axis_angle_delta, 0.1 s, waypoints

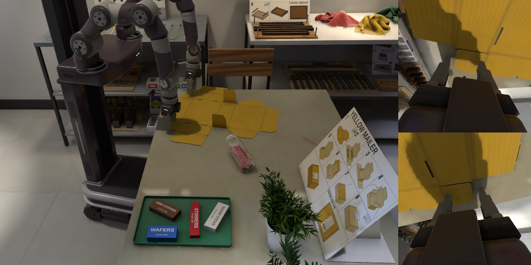R 387 -170 779, -8 7 -99, 1 -100 -7, 60. L 383 167 778, -8 -7 -99, 2 -100 7, 60. Base. Camera 890 -1396 1628, -24 79 -57, 96 27 -3

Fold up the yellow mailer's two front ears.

right position: 0.1 0.1 -1.0; rotation: -0.07 -0.98 -0.19 0.1
left position: 0.1 -0.1 -1.1
base: 0.0 0.1 0.0
